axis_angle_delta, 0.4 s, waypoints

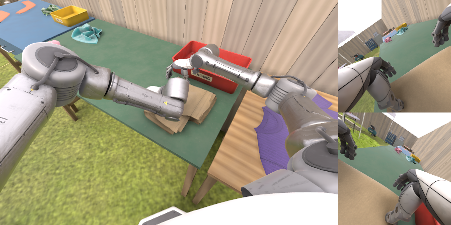R 740 -291 66, 7 15 -99, 79 60 15, 75, tips 11 5 134, 25 97 135, 6 96 135, -11 97 132. L 619 -134 65, 17 3 -99, -79 -60 -15, 75, tips 11 -5 134, 25 -96 135, 7 -97 135, -11 -97 132. Base. Head -20 52. Camera 127 -29 630, 58 -21 -79, -34 -94 0

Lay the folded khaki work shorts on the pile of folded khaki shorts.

right position: 0.3 0.1 3.5; rotation: -0.64 0.75 -0.16 1.6; gripper: 7.5; thumb: 0.0 0.0 0.0; middle: 0.0 0.1 0.0; ring: 0.0 0.0 0.0
left position: 0.2 0.1 3.6; rotation: -0.57 0.80 0.16 1.7; gripper: 7.4; thumb: 0.0 -0.1 0.1; index: 0.0 -0.1 0.0; middle: 0.0 0.0 0.0; ring: 0.0 0.1 0.0
base: 0.0 0.0 0.0
